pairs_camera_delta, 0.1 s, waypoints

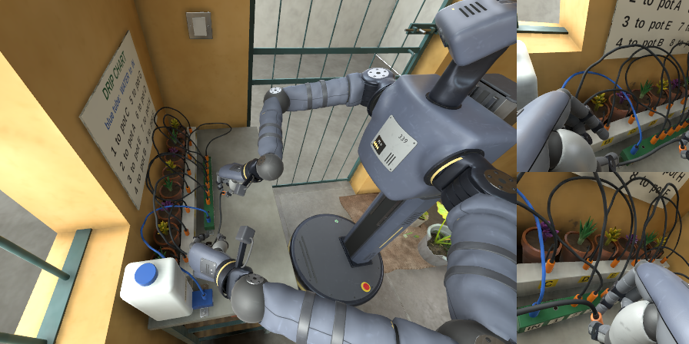R -112 65 764, -26 66 71, -80 -55 22, 2, tips 15 35 124, 16 58 126, 7 45 62, -10 43 56, -22 41 51. L -115 164 580, -1 -14 99, 100 7 2, 8, tips 15 -30 124, 15 -63 125, 6 -43 74, -10 -40 66, -22 -39 60. Base. Camera 751, 6 -66 -75

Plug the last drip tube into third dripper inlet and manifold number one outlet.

R: position x=-11 y=+4 z=-1 rotation rx=-4.3 ry=-0.7 rz=+2.7 grip=-2 thumb thumb_x=+2 thumb_y=+13 thumb_z=-4 index index_x=+3 index_y=-14 index_z=-5 middle middle_x=+0 middle_y=+0 middle_z=+1 ring ring_x=+0 ring_y=+0 ring_z=+0 little little_x=+1 little_y=-1 little_z=+1 | L: position x=+0 y=+0 z=+0 rotation rx=+0.0 ry=-0.5 rz=-0.4 grip=+1 thumb thumb_x=+0 thumb_y=+0 thumb_z=+0 index index_x=+0 index_y=-1 index_z=+0 middle middle_x=+0 middle_y=+0 middle_z=+0 ring ring_x=+0 ring_y=+0 ring_z=-1 little little_x=+0 little_y=+0 little_z=+0 | base forward=+0 left=+0 turn_left=+0.0
